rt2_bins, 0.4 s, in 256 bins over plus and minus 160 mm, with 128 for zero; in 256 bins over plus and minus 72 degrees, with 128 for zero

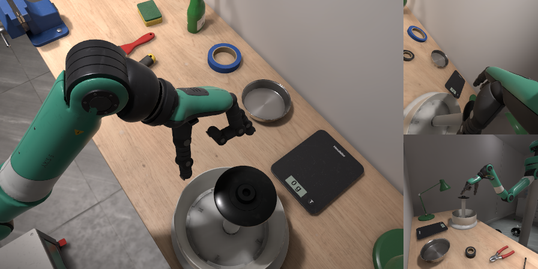R 799 -232 318, 6 -42 -91, 100 1 6, 85, tips 21 -14 152, 22 130 152, 9 54 92. Camera 612 -419 837, 30 38 -87, 82 -58 3

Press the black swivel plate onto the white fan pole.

0 128 158 143 125 128 128 72 128 128 128 128 128 128 128 128 129
